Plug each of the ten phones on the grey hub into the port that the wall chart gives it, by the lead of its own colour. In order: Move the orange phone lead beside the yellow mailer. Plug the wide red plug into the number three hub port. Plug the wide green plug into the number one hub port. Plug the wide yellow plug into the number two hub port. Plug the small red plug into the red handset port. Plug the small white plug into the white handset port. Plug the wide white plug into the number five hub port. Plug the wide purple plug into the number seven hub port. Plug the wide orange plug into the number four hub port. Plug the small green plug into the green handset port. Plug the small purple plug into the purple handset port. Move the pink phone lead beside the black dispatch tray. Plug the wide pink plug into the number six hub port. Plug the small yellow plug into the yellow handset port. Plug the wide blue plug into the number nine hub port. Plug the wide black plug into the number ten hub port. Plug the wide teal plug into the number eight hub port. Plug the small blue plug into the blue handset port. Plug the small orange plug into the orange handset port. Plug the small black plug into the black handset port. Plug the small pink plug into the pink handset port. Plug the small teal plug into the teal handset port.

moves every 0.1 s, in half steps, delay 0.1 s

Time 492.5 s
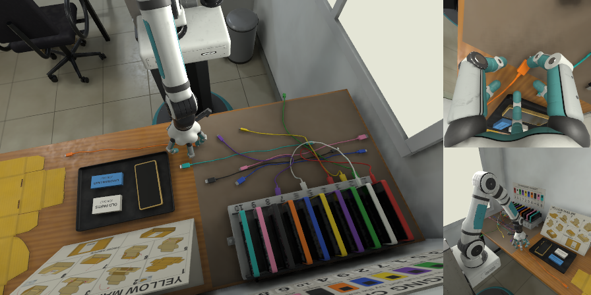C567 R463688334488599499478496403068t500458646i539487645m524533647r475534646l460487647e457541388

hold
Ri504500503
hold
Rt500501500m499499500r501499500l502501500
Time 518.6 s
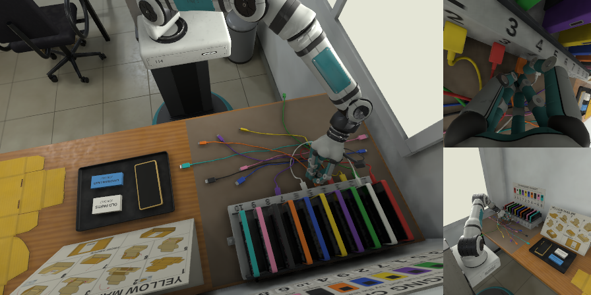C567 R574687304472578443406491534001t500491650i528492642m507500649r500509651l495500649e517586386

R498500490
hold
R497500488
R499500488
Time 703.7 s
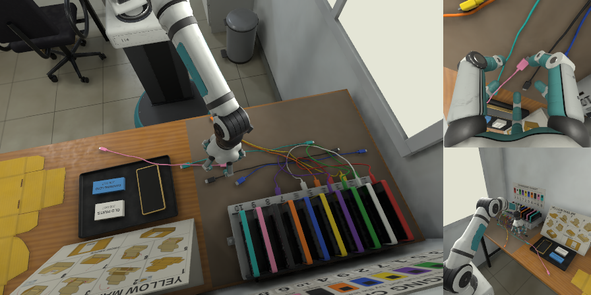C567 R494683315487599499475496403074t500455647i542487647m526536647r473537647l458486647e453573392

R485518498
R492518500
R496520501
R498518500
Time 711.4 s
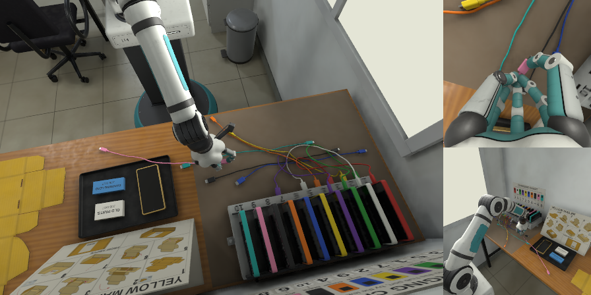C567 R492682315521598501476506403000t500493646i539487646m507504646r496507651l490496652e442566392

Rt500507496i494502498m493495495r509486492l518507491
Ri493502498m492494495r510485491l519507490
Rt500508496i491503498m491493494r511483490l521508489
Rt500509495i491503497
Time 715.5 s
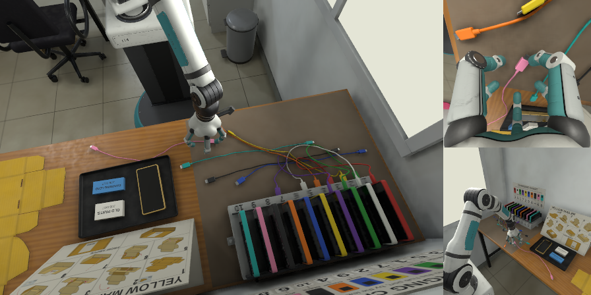C567 R480686338489599491459487410074t500455647i543486646m526536646r474537646l457486646e445554406

R507482502506502501500
R511482501510500500500
R511480501510500500500
R511480501508500500500
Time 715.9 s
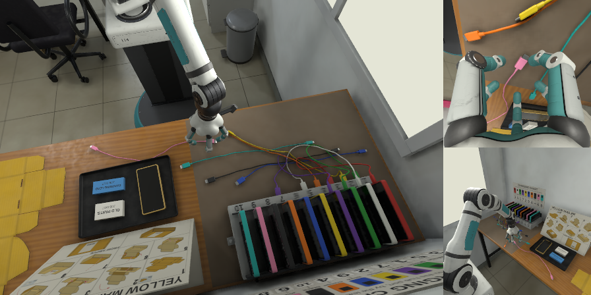C567 R482683338488599496459492409074t500455647i543486646m526536646r474537646l457486646e445554405

R511482503508500500500
R507488502506500501500
hold
hold
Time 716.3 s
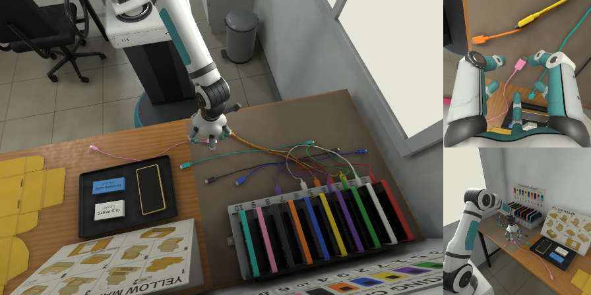C567 R484680339488599501459496409074t500455647i543486646m526536646r474537646l457486646e446555405

hold
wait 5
R486510501500492500500
R475524500500484500500
R473526500500486500500
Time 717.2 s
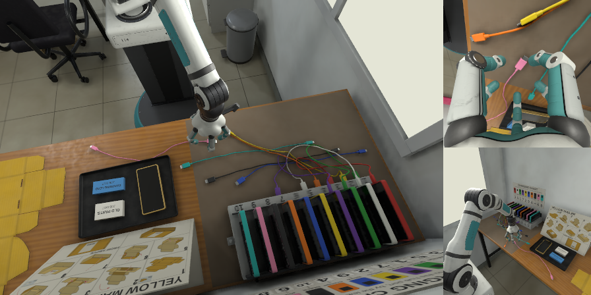C567 R482683338488599501464496407074t500455647i543486646m526536646r474537646l457486646e446556404

R482520500500490500500
R490518502500494500500
R494520501
R496520501
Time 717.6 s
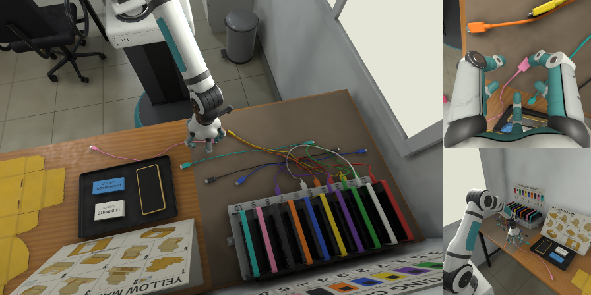C567 R480688338488599500469496405074t500455647i543486646m526536646r474537646l457486646e446557402

R498516500
R497512503
hold
R495510503i503500502
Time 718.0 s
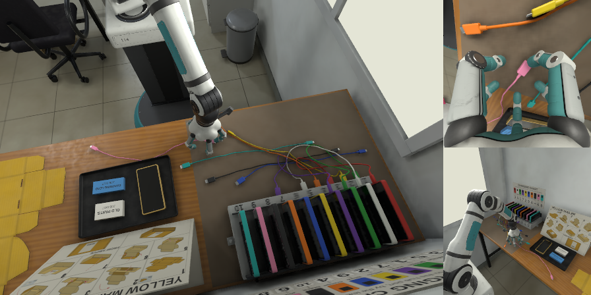C567 R480689338489599500469496405074t500455647i540486645m526536646r474537646l457486646e446558402

Ri503501503
Rt500502500i503501503m499499500r500499500l501500501
R493510504500500502500t500505500i499502502m498496500r502496500l504501500
R493512504502500500500i498502502
R493512504502500500500t500505500m498496500r502496500l505502500
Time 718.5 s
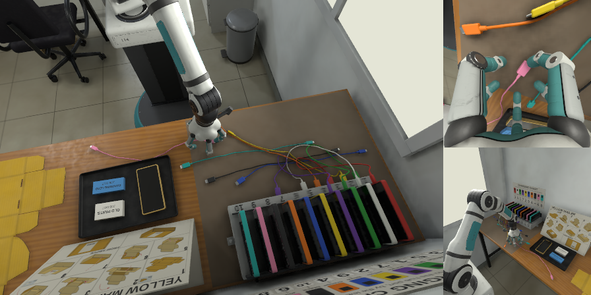C567 R480689338491600499469497405069t500458647i540486645m525534646r475535646l459486646e446558402

R492512502502500500500t500505500m497497500r503497500l504502500
R490512502500500500500t500505500i498501501m497497500r503497500l504502500
R490512502500500500500t500505500m497497500r503497500l504501500
R491512504502500500500t500505500m498496500r502497500l504501500
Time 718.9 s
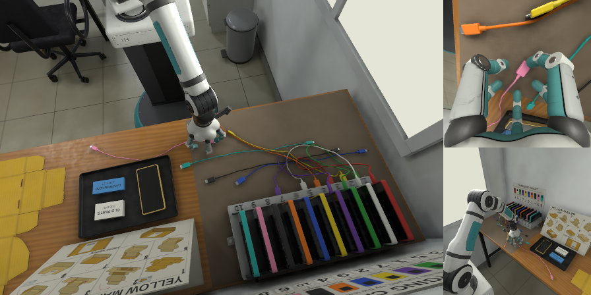C567 R480689338495600499469498405057t500465646i539486645m522530646r478531646l464489646e444557402

R493512504502500500500t500505500m498496500r502496500l504501500
R493512504500500500500t500505500m498496500r502497500l504501500
R493512504500500500500t500505500i498502502m497497500r502497500l504501500
R491512504502500500500t500505500i503501502m497497500r502497500l504501500
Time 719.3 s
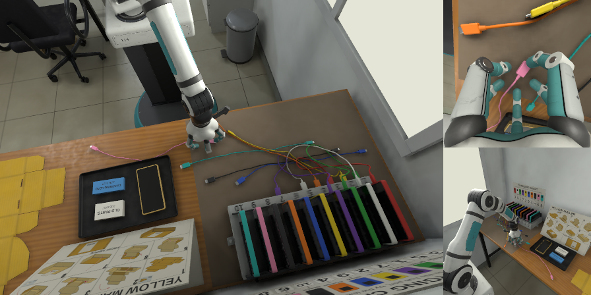C567 R480690338498600499470499405048t500470646i539486645m520526646r480527646l468490646e443557402

R491512504502498500500t500505500m497497500r502497500l504501500
R493512504502500500500t500505500m497496500r502497500l504502500
R495512503502500500500t500505500r503497500l504502500
R495512503500500500500t500505500i502500501m497496500r502497500l504502500
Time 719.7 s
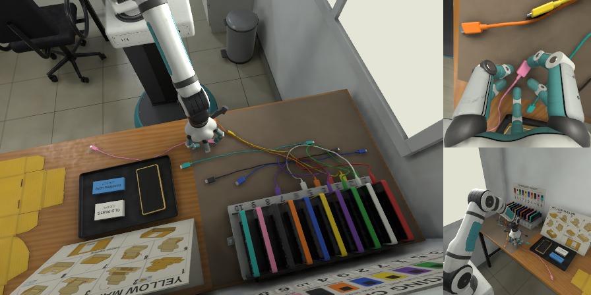C567 R480690338502600500470501405039t500476647i540486645m516523646r482524646l472491646e442556401

R495512503500500500500t500505500m497496500r503497500l504501500
Rt500505500i503500502r502496500l504501500
Rt500505500i503500502m497496500r502496500l504501500
Rt500505500m497496500r502496500l504501500
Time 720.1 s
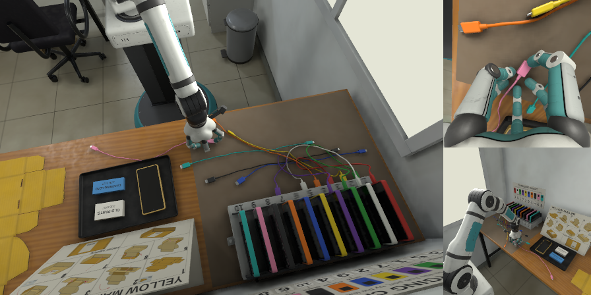C567 R480690338504600500470501404027t500483647i540485644m513518646r485520646l477493646e442556401

Rt500505500m497496500r503497500l505501500
Rt500505500m497496500r503497500l505501500
Rt500505500i503500502m497496500r503496500l505501500
Rt500506500m497496500r503496500l505502500
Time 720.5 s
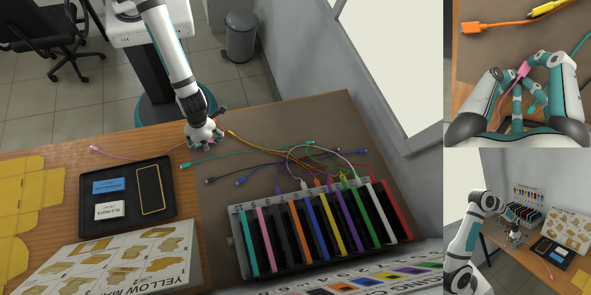C567 R480690338504600500470501404017t500489647i542486645m510514647r488516647l482494647e442556401

Rt500506500m497496500r503496500l505502500
Rt500503500i503500502m497496500r503496500l505502500
Rt500500499m497495500r503496500l505502500
Rm497495500r503496500l505501500
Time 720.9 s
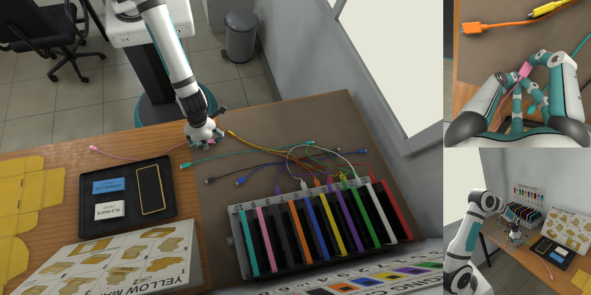C567 R479690338504600500470501405007t500493647i544485646m507510647r491512647l487496647e442556401

Rm496495500r503496500l505501500
R497508503m495494502r503496500l506502500
R499508502m495494501r504495500l506503500
R497508505r505494501l509504501
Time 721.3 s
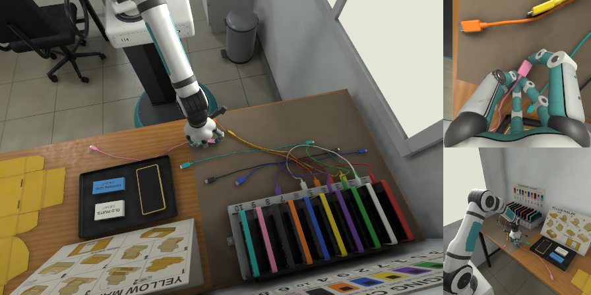C567 R479690337503600499470500405002t500490647i545485647m504504650r492509648l489495649e442556401

R498508507m499500498r506493500l510504499
R499506504501500498500r507491498l509504498
R497500503502500491500t500502499l508503496
R497488505501500487500t500504498i497501500m496498499r505493496l508503497
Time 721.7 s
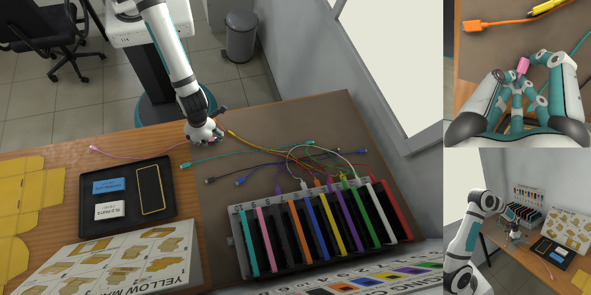C567 R479689338505600500470501405002t500489648i545485647m506503649r495508652l492497651e441555402

R497478503500500484500t500507496i492502498m492493496r508489492l513504494
R494470501500500482500t500510494i488504497m489489493r511484489l517506491
R494468501502500483500t500511494i488504497m488489492r512483489l519506490
R496472501501500485500t500501499i501500501m498503500r504493497l506502497
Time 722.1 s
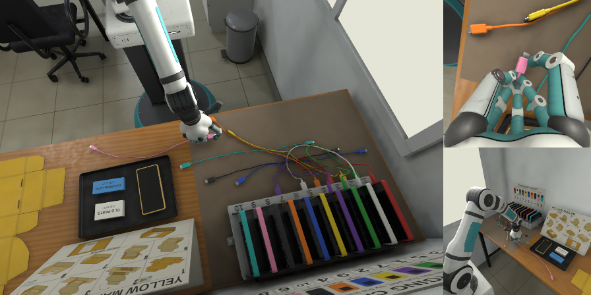C567 R479684338517599500471505405000t500490647i540487646m505500648r497509651l494498650e436551404

R498482500500500490500t500502499i500500501m496502500
Rt500505497i495502499m493497497r505488494l511503495
Rt500509495i489503497m489491493r508484490l516505492
Rt500508496i492502498m491493494r507486492l514504493
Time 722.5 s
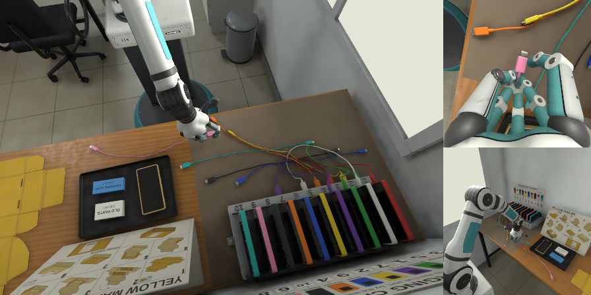C567 R479682338521598500471506405001t500489647i537488645m505500649r497509651l494498650e435550405

R497500503t500506497i499500500m493497497r505489494l510503495
R497508503501502504500r505488494l511503494
R498518500500506508500t500507497i501500500m491496496r506487494l513504494
R500522500500506508500t500506497i501500500m492497497r504488495l510503495
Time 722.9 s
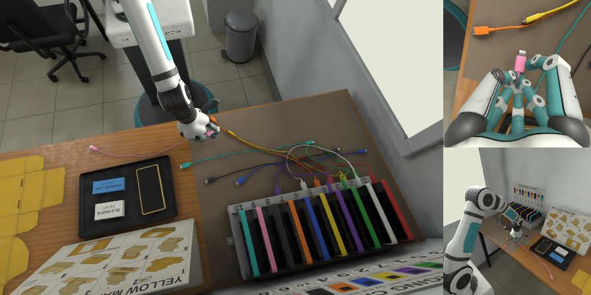C567 R479683338519598500470506405001t500489647i535489645m506500649r498509651l494499650e435551405

R500520502500506508500
R499520502500506508500
R499520502498506509500
R498512500499504506500
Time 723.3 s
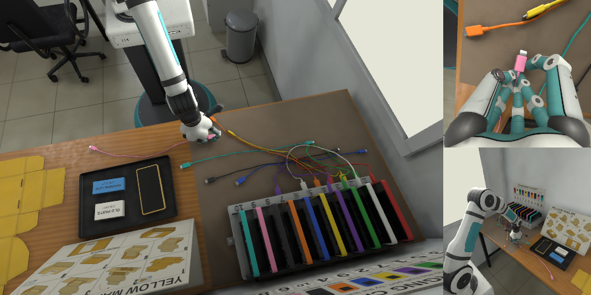C567 R479689338511599499464504407001t500488648i535489645m506499648r498508651l493498651e439554402

hold
Rt500508496i499500500m492497496r505488494l512504494
Ri497501499m491496495r505487493l514505493
Rm492495495
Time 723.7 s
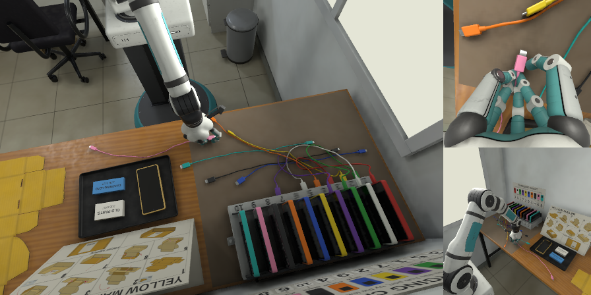C567 R479689338510599500464503407000t500488648i535489645m505498648r499507650l494498650e439554402

Rt500499498i500499500m499505501r498497498l502501498
Rt500481501i506498502m511526504r484516501l480494501
Rt500468501i509497503m520539501r475529498l466490498
Rt500475500i508498502m522536499r475529496l464489495
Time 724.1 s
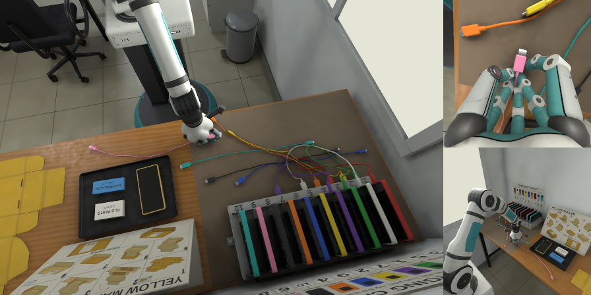C567 R479689338510599500464503407022t500473649i538488646m510510650r493514650l486495650e439554402

Rt500482498m516527497r477527494l466489494
Rt500493498m508513498r482520492l473492492
Rr487514493l489497498
Rr498503500l500500502
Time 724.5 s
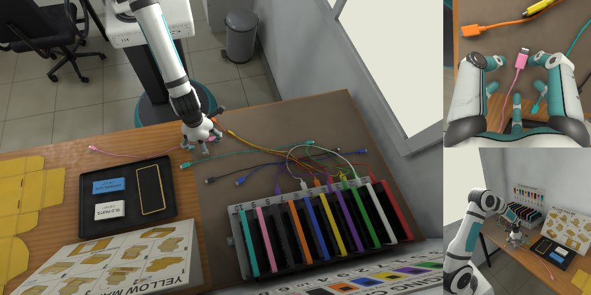C567 R479690338510599500464503407078t500455647i542487647m526536647r469541642l451485643e439555402

Rr504496505l506501504
Rr507493506
Rr505494503l504501501
Rl503501501
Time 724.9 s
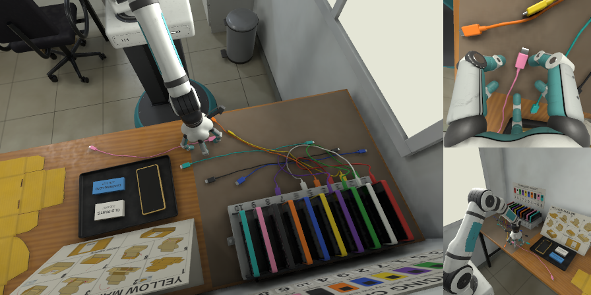C567 R479689338510599500464503407076t500455647i542487647m527536647r472538647l456486647e439554402

Rr502497500l501501500
Rr502498500
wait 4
R499494502
R500486502500500500500r502499500
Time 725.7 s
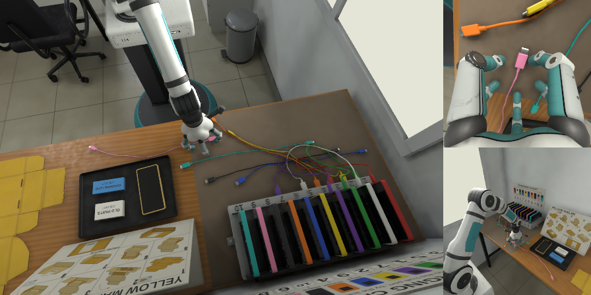C567 R479689338510600500464503407074t500455647i542487647m527536647r474536647l458486647e439554402

R507478504500502508500r501500500
R516474504502504516500r500501500
R520474505502506518500r499501500
R518474506500506518500
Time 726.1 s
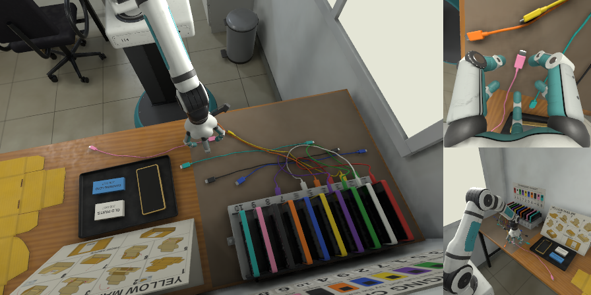C567 R481685339502600500462501408073t500455647i542487647m527536647r475536647l458486647e441554404

R516474506501504520500
R516476506503504520500
R511486503501502512500
hold
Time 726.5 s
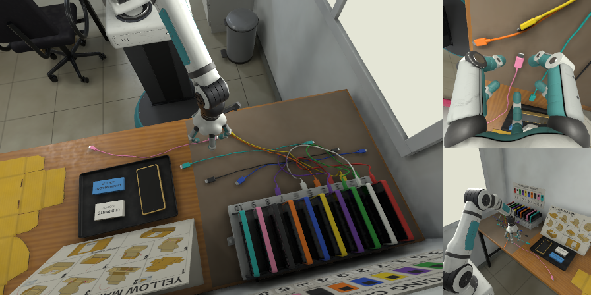C567 R485680340488599502459497409074t500455647i542487647m527536647r474536647l458486647e446555405

hold
hold
hold
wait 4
R494502501500490500500
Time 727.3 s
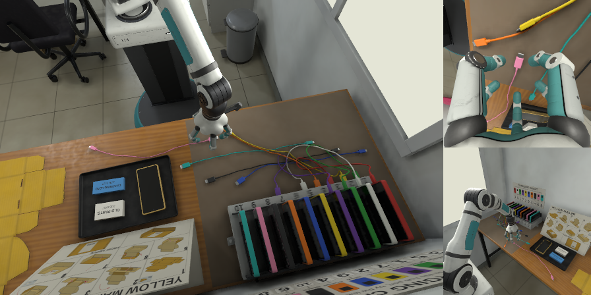C567 R485680340488599501459496409074t500455647i542487647m527536647r474536647l458486647e447555405

R490508502500478500500
R488512501500470500500
R488512501500468498500
R490512500500470498500
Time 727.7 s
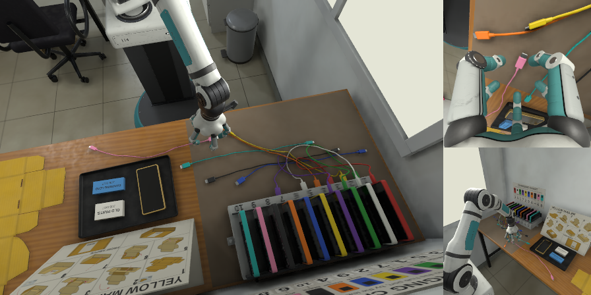C567 R484683340487599499475496403074t500455647i542487647m527536647r474536647l458487647e446555405

R490510500500472500500
R492508500500476500500
R492506502500484500500
R494512501500492500500
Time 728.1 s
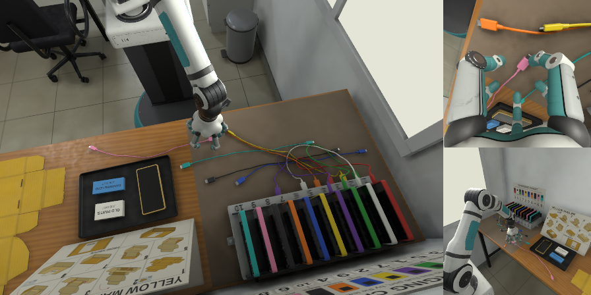C567 R482685339488599497495497400074t500455647i542487647m527536647r474536647l458487647e446555405

R496518501
R498520500
R499516502
R497512503
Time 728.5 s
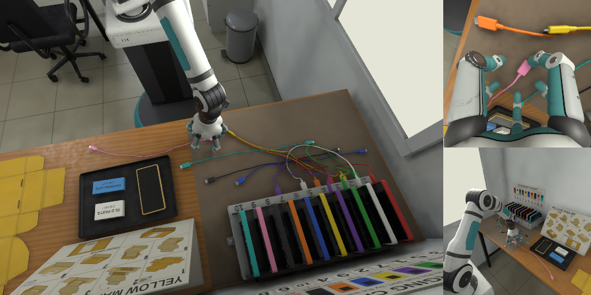C567 R482688339489599497497496400074t500455647i541487646m527536647r474536647l458487647e447557403

hold
Ri503499502
Ri504499502
Rt500502500i502500502m498498500r501498500l502500500
R494510501500500502500t500505500i498501502m496495500r503496500l505501500
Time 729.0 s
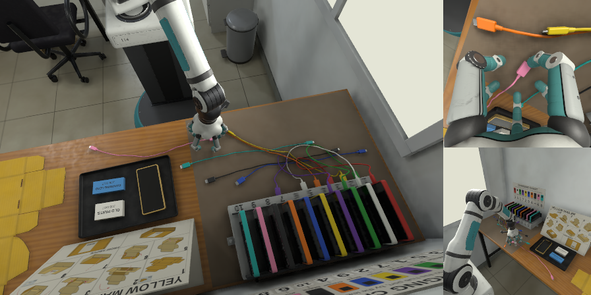C567 R482689339490599497497497400074t500455647i540486645m527536647r474536647l458487647e447557403

R494510501500500500500t500505500
R492510502501500498500t500505500m496495500r503496500l505502500
Rt500505500i498502501m496495499r503496500l505502500
R492512502500500500500t500505500i497502501m496495500r503496500l505502500
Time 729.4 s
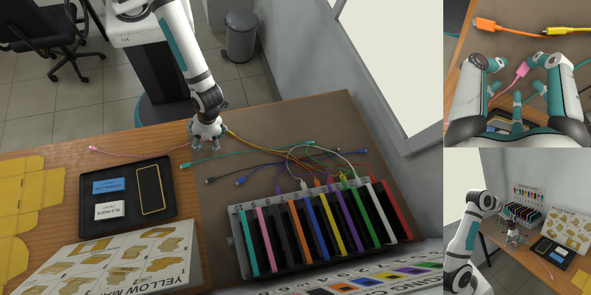C567 R482689339493600498497498400062t500461647i539486646m523531647r477532647l463488647e446557403

R493512504502500500500t500505500i497502501m497495500r503496500l505501500
R493512504502500500500t500505500m497496500r503496500l505501500
R492512502502500500500t500505500m497495500r503496500l505501500
R492512502502500500500t500505500m497496500r503496500l505502500
